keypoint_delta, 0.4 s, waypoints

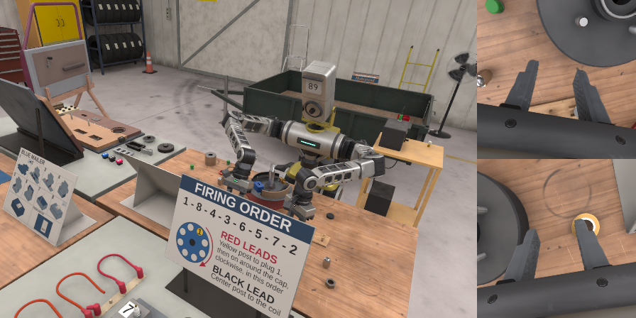R 14 739 981, -23 91 -33, -82 0 57, 41. L 243 742 867, -9 99 -5, -53 0 85, 41. Base. Camera 865, 3 47 88, 100 -6 0

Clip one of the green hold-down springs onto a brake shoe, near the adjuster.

R413543432470470458470469458 L525547401468495466483494477 B500500500
